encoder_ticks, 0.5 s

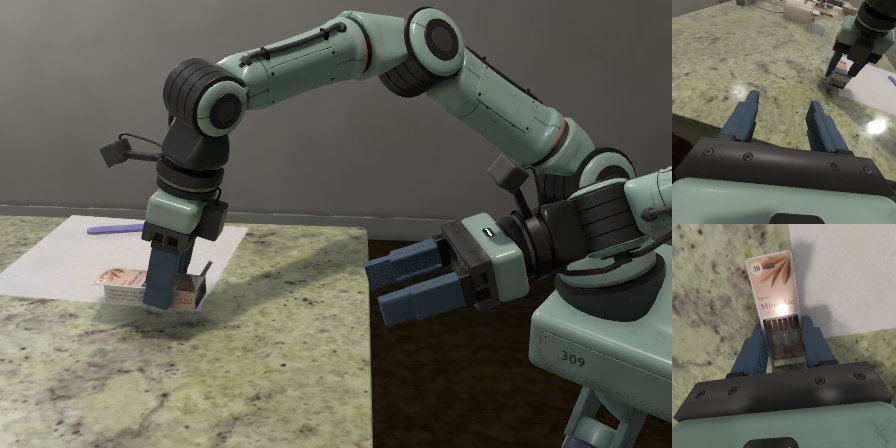R joints 25 32 21 59 -42 71 -128, 482 -428 45, 14 -21 -97, -83 -56 0, 42. L joints -7 33 40 118 23 -38 123, 414 -171 107, 73 -62 -29, -65 -76 0, 60. Torso joints 283. Camera 907 182 429, -70 -60 -39, -65 76 2
2331,2409,2291,2717,1575,2859,592,42,1972,2426,2498,3389,2308,1620,3444,60,283

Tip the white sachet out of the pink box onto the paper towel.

2387,2379,2239,2721,1600,2866,720,37,1972,2426,2498,3389,2309,1620,3444,60,283
